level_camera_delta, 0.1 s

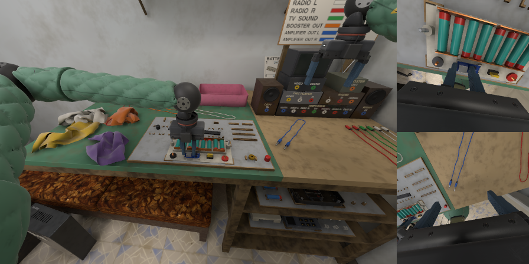R 436 145 501, 0 100 0, 98 0 -21, 110. L -37 370 403, 0 100 0, 100 0 -8, 27. Base. Camera 1232, 0 57 82, 100 0 0

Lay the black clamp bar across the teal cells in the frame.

R500500500 L500479502500502500503 B500500500
